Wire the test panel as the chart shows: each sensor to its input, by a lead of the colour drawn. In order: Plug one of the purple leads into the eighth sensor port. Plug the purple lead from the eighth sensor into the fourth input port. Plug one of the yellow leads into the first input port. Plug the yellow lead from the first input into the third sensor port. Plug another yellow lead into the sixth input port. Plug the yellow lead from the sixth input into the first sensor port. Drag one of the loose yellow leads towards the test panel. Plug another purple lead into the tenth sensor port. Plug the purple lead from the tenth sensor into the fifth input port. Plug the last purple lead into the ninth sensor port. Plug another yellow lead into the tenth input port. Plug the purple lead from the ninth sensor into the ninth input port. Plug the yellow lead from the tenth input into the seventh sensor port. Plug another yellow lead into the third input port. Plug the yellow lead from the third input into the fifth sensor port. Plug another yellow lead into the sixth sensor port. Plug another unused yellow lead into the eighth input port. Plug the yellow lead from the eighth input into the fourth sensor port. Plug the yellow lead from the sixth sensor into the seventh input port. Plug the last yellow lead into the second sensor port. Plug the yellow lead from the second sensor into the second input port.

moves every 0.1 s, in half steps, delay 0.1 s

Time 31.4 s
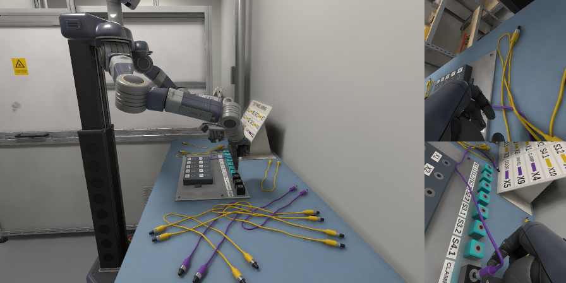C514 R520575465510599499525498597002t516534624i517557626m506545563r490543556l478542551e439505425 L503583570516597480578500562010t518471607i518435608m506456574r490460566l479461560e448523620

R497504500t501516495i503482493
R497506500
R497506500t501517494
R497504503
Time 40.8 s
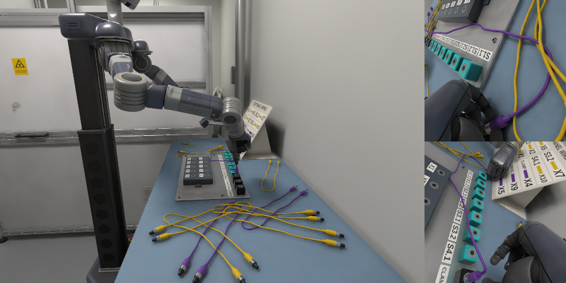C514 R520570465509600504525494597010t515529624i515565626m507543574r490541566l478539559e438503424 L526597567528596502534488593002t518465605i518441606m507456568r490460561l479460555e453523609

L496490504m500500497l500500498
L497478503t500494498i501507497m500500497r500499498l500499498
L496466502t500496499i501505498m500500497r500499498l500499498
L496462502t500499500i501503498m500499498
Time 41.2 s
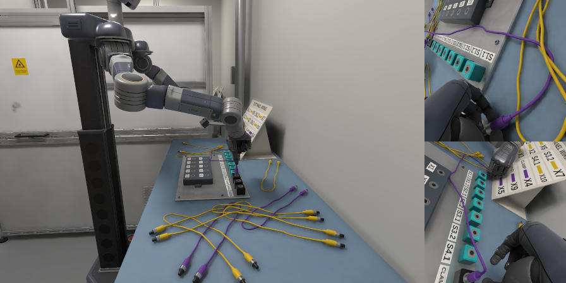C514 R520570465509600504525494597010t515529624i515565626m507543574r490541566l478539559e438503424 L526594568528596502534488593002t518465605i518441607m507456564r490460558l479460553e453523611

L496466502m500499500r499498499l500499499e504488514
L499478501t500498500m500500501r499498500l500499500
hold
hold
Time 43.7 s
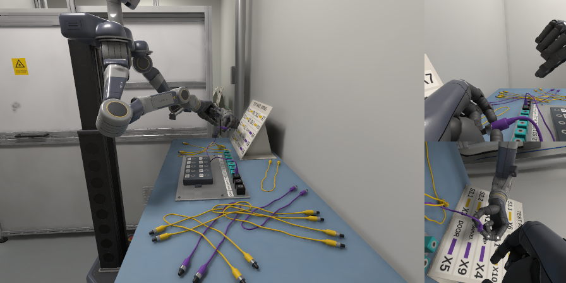C514 R499544527574567509506481598012t515527624i515566626m507543574r490541566l478539559e420526433 L514561554477555420443560557002t517466606i518442608m507455563r490457556l478458551e438535610

R484500569500498482500 L469492472464476508500t501494498i501507496r500500499e433538473
R492508554501498490500 L470492471475484504500t501495498
R499514534501498496500 L474494475487492502500
R504514517 L480496480
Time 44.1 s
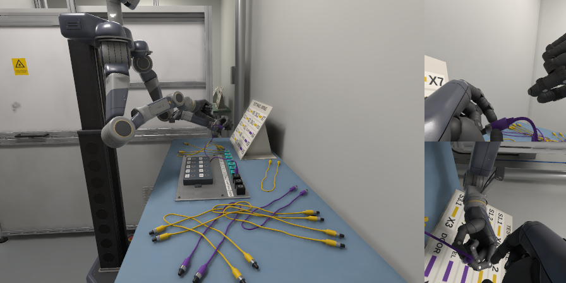C514 R496544543582556510502480598012t515527624i515566626m507543574r490541566l478539559e416539449 L508558547491529405431567527002t517466607i518442608m507455563r490457556l478458551e423544604

R503508505 L489496488499500499500
hold
hold
R497500500
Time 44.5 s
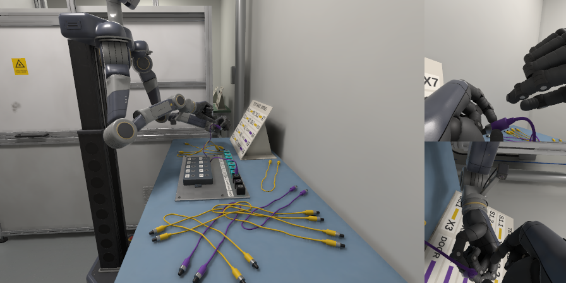C514 R497546545583555510502479598012t515527624i515566626m507543574r490541566l478539559e416541451 L506557544493527404431568524003t517466607i518442608m507455563r490457556l478458551e420546602

hold
hold
R499500499
R498500496
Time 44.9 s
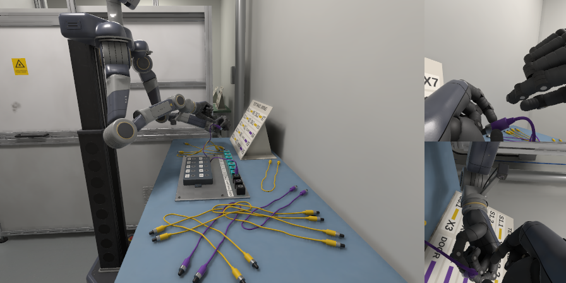C514 R497546545583555510501479598012t515527624i515566626m507543574r490541566l478539559e416541451 L506557545492527404431568524003t517466607i518442608m507455563r490457556l478458551e420546602

hold
hold
hold
hold
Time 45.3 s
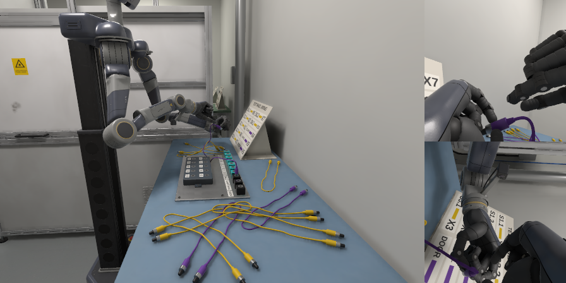C514 R497546545583555510501479598012t515527624i515566626m507543574r490541566l478539559e416540451 L506557545492527404431568524003t517466607i518442608m507455563r490457556l478458551e420546602

hold
hold
hold
hold
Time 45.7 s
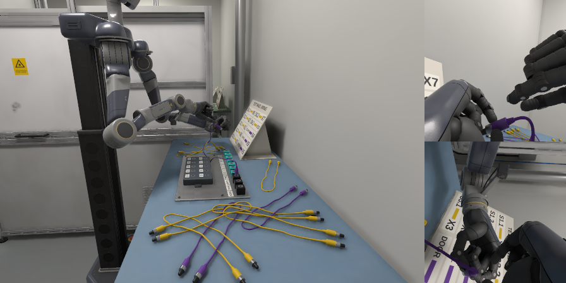C514 R497546545583555510501479598012t515527624i515566626m507543574r490541566l478539559e416540451 L506557545492527404431568524003t517466607i518442608m507455563r490457556l478458551e420546602

hold
hold
hold
hold
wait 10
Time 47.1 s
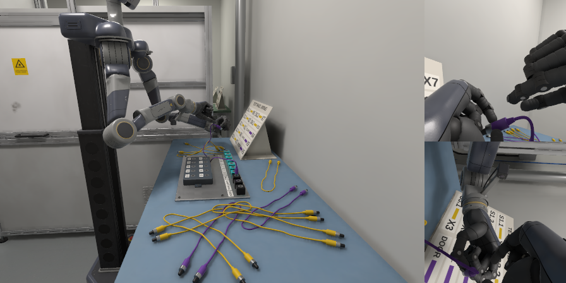C514 R497546545583555510501479598012t515527624i515566626m507543574r490541566l478539559e416540451 L506557545492527404431568524003t517466607i518442608m507455563r490457556l478458551e420546602

hold
hold
hold
hold
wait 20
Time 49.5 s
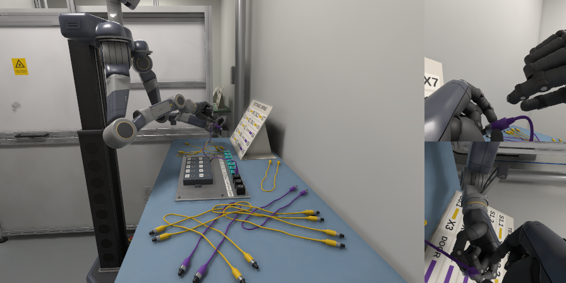C514 R497546545583555510501479598012t515527624i515566626m507543574r490541566l478539559e416540451 L506557545492527404431568524003t517466607i518442608m507455563r490457556l478458551e420546602

hold
hold
hold
hold
hold
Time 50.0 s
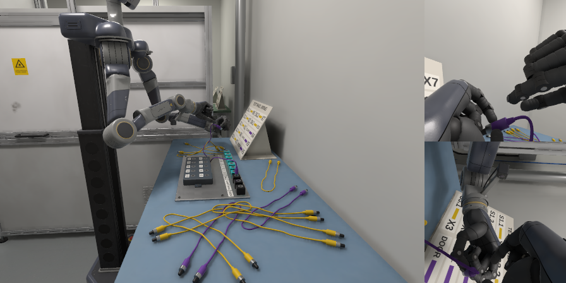C514 R497546545583555510501479598012t515527624i515566626m507543574r490541566l478539559e416540451 L506557545492527404431568524003t517466607i518442608m507455563r490457556l478458551e420546602

hold
hold
hold
hold
hold
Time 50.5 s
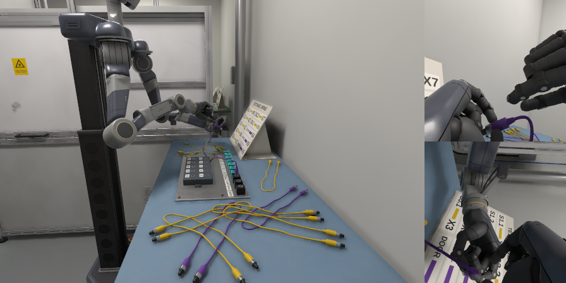C514 R497546545583555510501479598012t515527624i515566626m507543574r490541566l478539559e416540451 L506557545492527404431568524003t517466607i518442608m507455563r490457556l478458551e420546602

hold
hold
R497502495510488495500
R498504487518478492500
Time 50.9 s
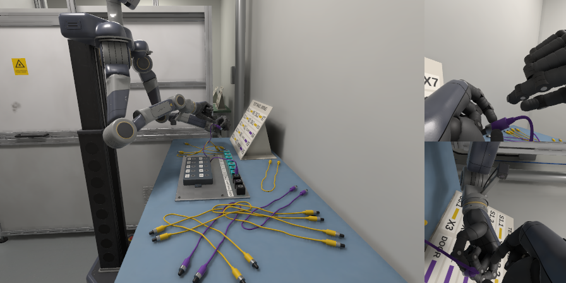C514 R497546545583555510501479598012t515527624i515566626m507543574r490541566l478539559e416540451 L506557545492527404431568524003t518466607i518442608m507455563r490457556l478458551e420546602

R500504482517480493500
R499502486512486495500
R498500493508492497500
hold
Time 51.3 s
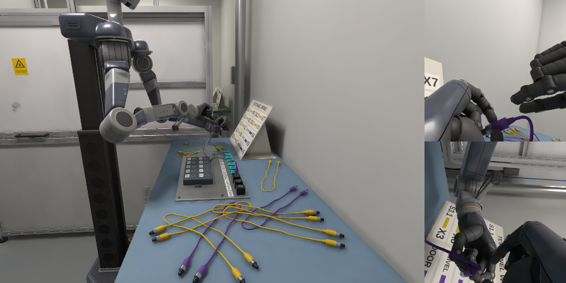C514 R497546543583549528487468594012t515527624i515566626m507543574r490541566l478539559e421530437 L506557544492527404431568524003t517466607i518442608m507455563r490457556l478458551e420546602

hold
hold
hold
hold
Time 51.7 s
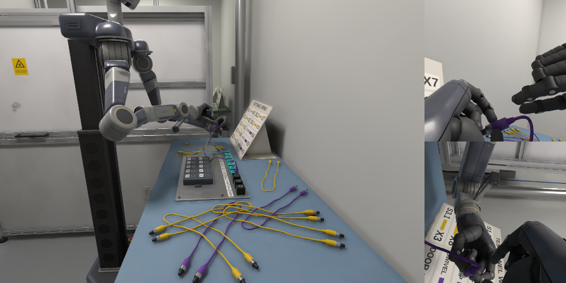C514 R497546543583548530486467593012t515527624i515566626m507543574r490541566l478539559e422528436 L506557545492527404431568524003t518466607i518442608m507455563r490457556l478458551e420546602

hold
hold
R502504504497502500500
R506512508494506500500
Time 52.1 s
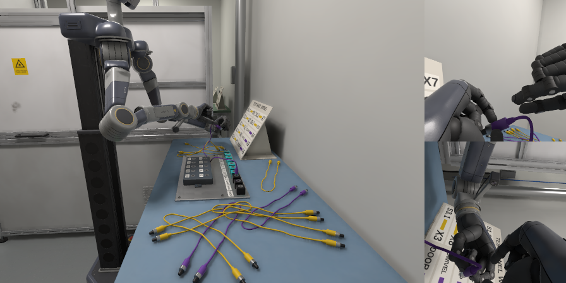C514 R497546543583548530486467593012t515527624i515566626m507543574r490541566l478539559e422528436 L506557544492527404431568524003t518466607i518442608m507455563r490457556l478458551e420546602

R509520511
R512524511
R510522509
R507518507
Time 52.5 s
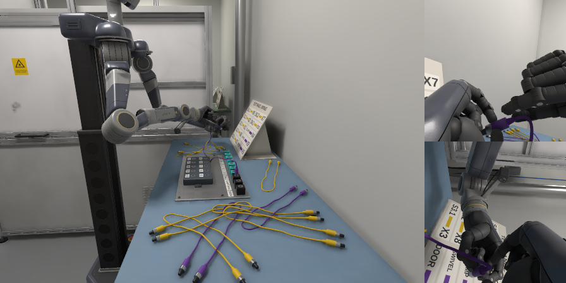C514 R500551544583549526488470595012t515527624i515566626m507543574r490541566l478539559e422532440 L506557545492527404431568524003t518466607i518442608m507455563r490457556l478458551e420546602

R504512504
R503506503
R499502501
hold
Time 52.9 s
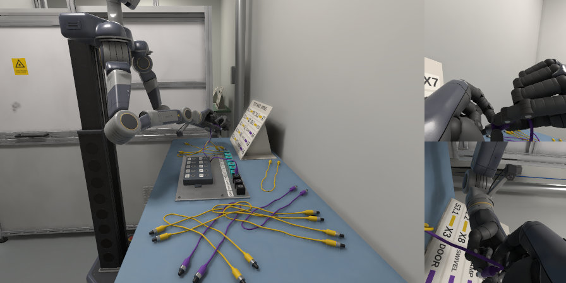C514 R502554546583549526488470595012t515527624i515566626m507543574r490541566l478539559e423533441 L506557544492527404431568524003t518466607i518442608m507455563r490457556l478458551e420546602

hold
hold
hold
hold
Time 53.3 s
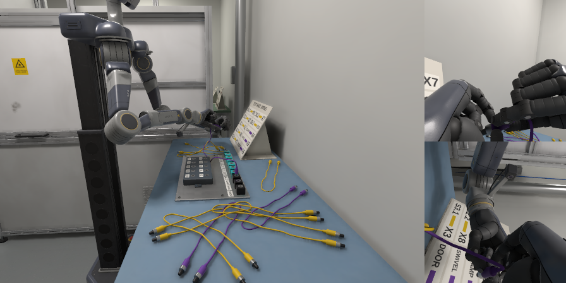C514 R502554546583549526488470595012t515527624i515566626m507543574r490541566l478539559e423533441 L506557545492527404431568524003t518466607i518442608m507455563r490457556l478458551e420546602

hold
hold
hold
Rt500504500i500495500
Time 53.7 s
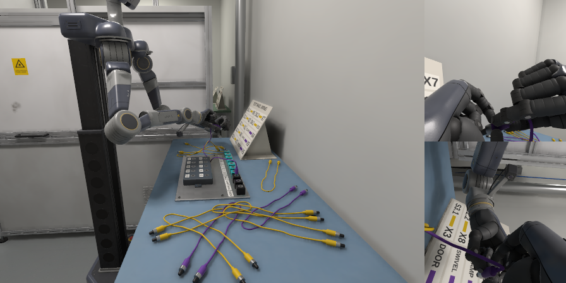C514 R502554546583549526488470595012t515527624i515566626m507543574r490541566l478539559e423533441 L506557545492527404431568524003t518466607i518442608m507455563r490457556l478458551e420546602

hold
Rt500504500i500494500
Rt500503500i501494500
Rt500503500i501494500
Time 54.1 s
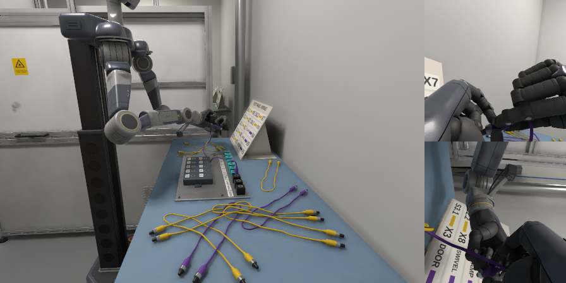C514 R502554546583549526488470595005t515531624i515560626m507543574r490541566l478539559e423533441 L506557545492527404431568524003t518466607i518442608m507455563r490457556l478458551e420546602

Rt500503501i500497500
Rt501503499i501494498
Rt502513496i503485494m500500498r500500498l501500498
Rt502522491i504476489m500500497r500500497
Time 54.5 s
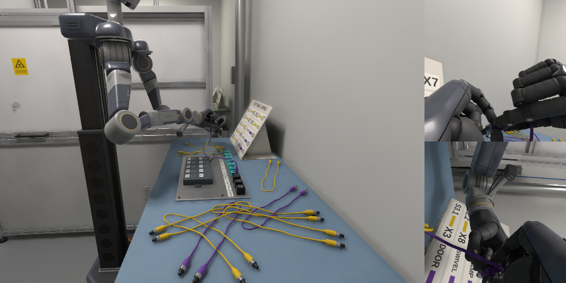C514 R502554546583549526488469594003t515533625i516558626m507543574r490541566l478539559e423533441 L506557544492527404431568524003t518466607i518442608m507455563r490457556l478458551e420546602

R499500499t502524490i504475488m500500497r500500497l501500497
Rt502525490i503475488m500500497r500500497 Lt501496499i501505497
Rt503523491i502474488m500500497r500500497l501500498 Lt500498499i500502499
Rm500500497r500500497l500500498 Lt500500499i500499500
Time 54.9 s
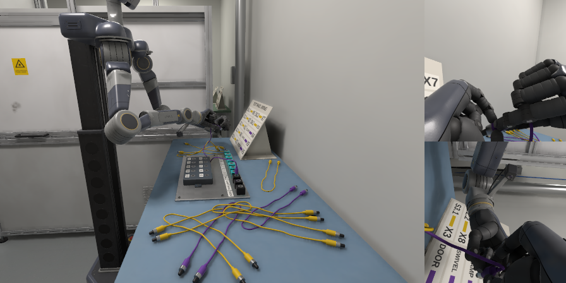C514 R502554546583549526488469594001t514534624i517557626m507543570r490540562l479539556e423533441 L506557544492527404431568524003t517467607i518442608m507455563r490457556l478458551e420546602

Rm500500497r500500497l500500498 Lt500502500i500498500
Lt500504501i499497500
Rt505524490i504475488m500500497r500501497l500501498 Lt500505501i499496500
Lt500503500i499494500m500501505r500502504l501501504
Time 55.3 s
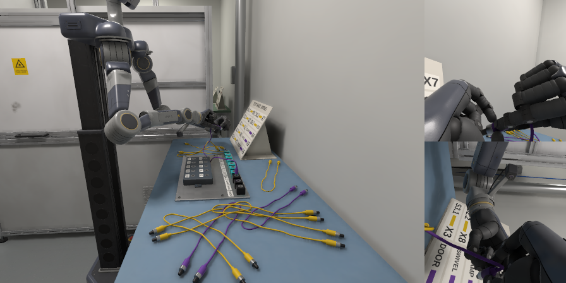C514 R502554545583549526488470595001t514534624i517556626m507543567r490540559l479539554e423533441 L506557545492527404431568524008t517470607i518439608m507455563r490457556l478458551e420546602

Lt500501499m500502507l500501503
Rm500501498r499501499l500501499 Lm500502507r500502507l501502505
Lm500500506l500500503
L499500501m500500505r500500504l500500503
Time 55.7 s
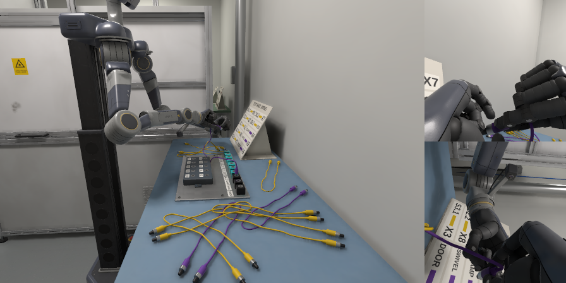C514 R502554545583549526488470595001t515534624i516556626m507544564r490542557l478541552e423533441 L506557545492527404431568524011t517472607i517434608m507457570r490460562l478460556e420546602

Rm500501499r500501499l500501499 L502500510r500500502l500500502
L508500521t500499500i500501500r500500503l501501503
L517500541r500500502l501500501
R499498499 L521496558503498500500l501500501
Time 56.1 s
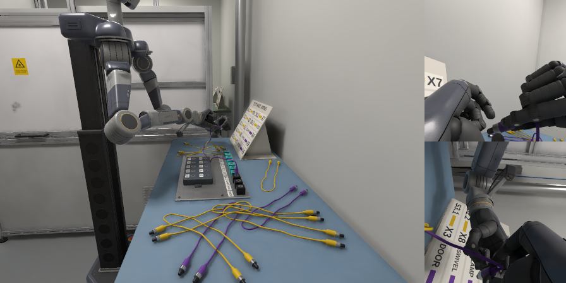C514 R502554545583549526488469595002t515534624i516556626m507545563r490543556l478542551e423533441 L507558548492527404431568524011t517471607i517434608m507457574r490460566l479461559e421545603

R495496488500502503500 L506488575517494499500
R491494471498504509500 L487480582535488499500
R487494448494512519500 L469478580548484500500
R486494429490520529500e473484473 L463480574555480501500
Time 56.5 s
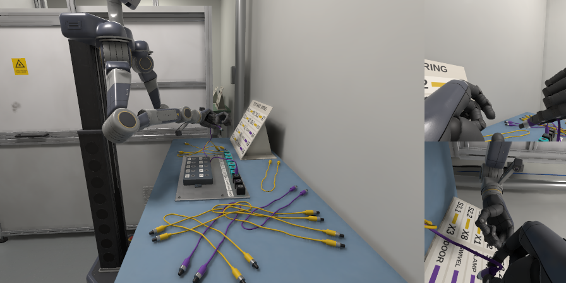C514 R501553541581553523492470595002t515534624i516556626m507546563r490543556l478542551e422531439 L508556565499544410429563532010t517471607i517435608m507457574r490460566l479461559e419545607

R485496414490526539500e474482472 L462484570561478503500
R486500405490530547500 L462486568563478507500
R487504403493534550500 L462488568561478509500
R487508403495534551500 L461488565560480510500
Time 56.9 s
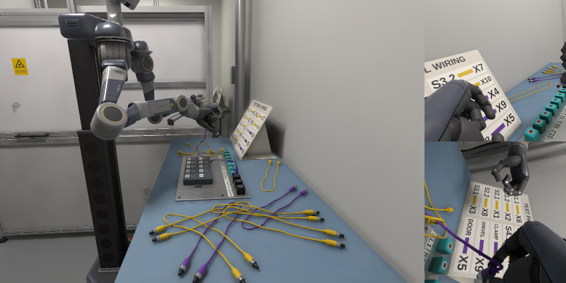C514 R497554521563577504520479596002t516534624i516556626m507546563r490543556l478542551e416526432 L500554582510579440420543543010t517471607i517435608m507457574r490460566l479461559e407548605

R487512403497532551500 L460490566559480515500
R488516404500532548500 L457492569556480518500
R490524406503530545500 L456494571552482517500
R490532409505528542500 L457496569545486516500e500496518
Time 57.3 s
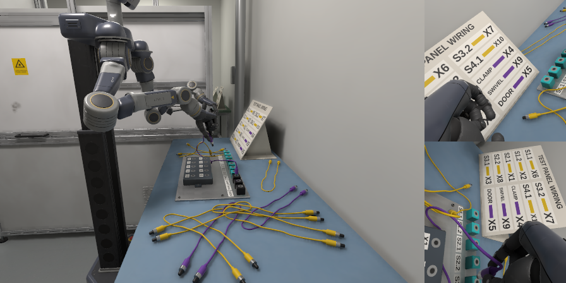C514 R493558499530595492548493587002t516534624i516556626m507546563r490543556l478542551e415517424 L492552599507598480410515541010t517471607i517435608m507457574r490460566l479461559e404548604

R491538420506522532500 L461498565529490512500
R492544434506516524500 L468500557516496509500
R491548452502510515500 L477500544507500504500
R494546471 L485500529
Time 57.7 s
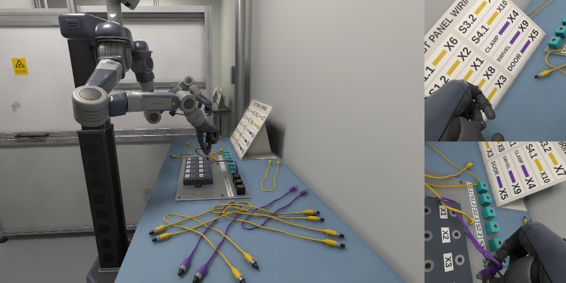C514 R491568482506600493562502579002t516534624i516556626m507546563r490543556l478542551e410513421 L484552613500600500407500536010t517471607i517435608m507457574r490460566l479461559e404548606

R496536486 L492500515
R497524495
R499510499
R497502500
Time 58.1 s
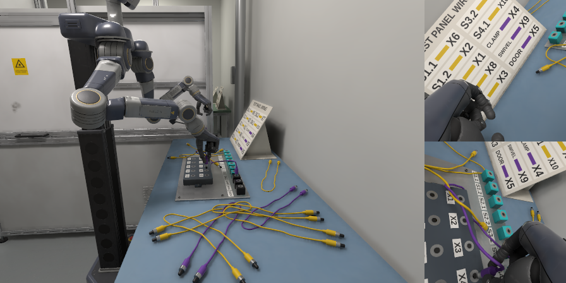C514 R490575479504600493562503578002t516534624i516556626m507546563r490543556l478542551e408515422 L483552616500600500407500537010t517471607i517435608m507457574r490460566l479461559e403548607

hold
hold
hold
L497498500
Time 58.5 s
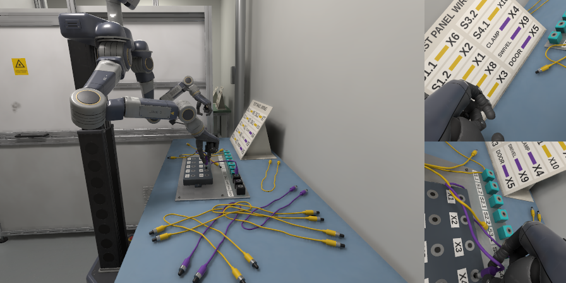C514 R490575479505600493562503578002t516534624i516556626m507546563r490543556l478542551e407515422 L483552616500600500407500537010t517471607i517435608m507457574r490460566l479461559e403548607

hold
hold
hold
hold
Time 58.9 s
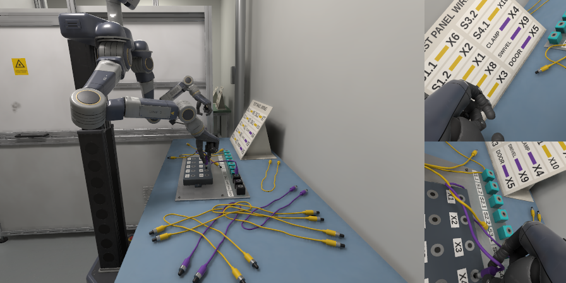C514 R490575479505600493562503578002t516534624i516556626m507546563r490543556l478542551e407515422 L483552616500600500407500537010t517471607i517435608m507457574r490460566l479461559e404548607

R497502500507500498500
R497504497512500495500t502524490
R497504497508500497500
R497502500
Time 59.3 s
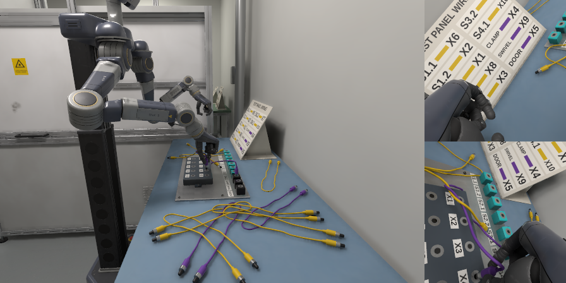C514 R490576479507600498562497578002t515534624i516556626m507546563r490543556l478542551e405516422 L483552616500600500407500537010t517471607i517435608m507457574r490460566l479461559e404548607

R499502501
R499504501
R499506501
R497508500
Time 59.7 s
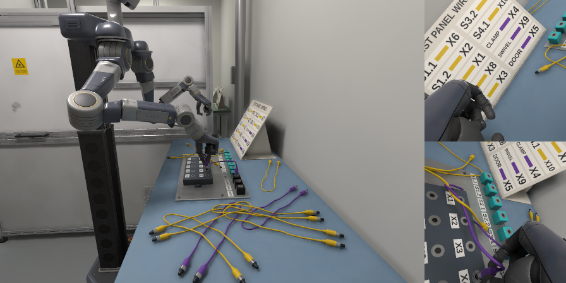C514 R490577479507600499562497578002t515534624i516556626m507546563r490543556l478542551e404516423 L483552616500600500407500537010t517471607i517435608m507457574r490460566l479461559e404548607

hold
hold
hold
hold
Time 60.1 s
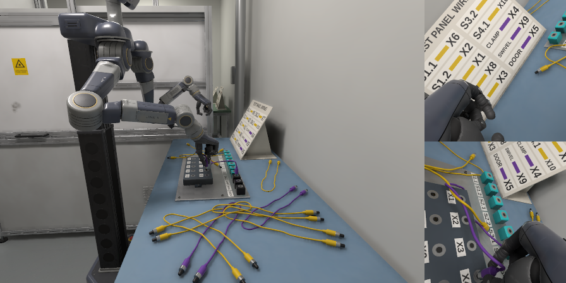C514 R490577479507600499562497578002t515534624i516556626m507546563r490543556l478542551e404517423 L483552616500600500407500537010t517471607i517435608m507457574r490460566l479461559e404548607

hold
R497506500
R497510500
R499514499
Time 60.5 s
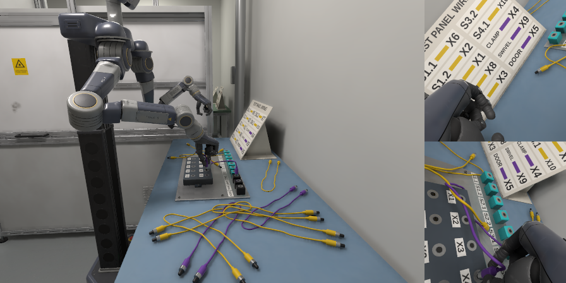C514 R490578479507600499562497578002t515534624i516556626m507546563r490543556l478542551e404517423 L483552616500600500407500537010t517471607i517435608m507457574r490460566l479461559e404548607

R499516499
R497520500
R496522499
R496522499
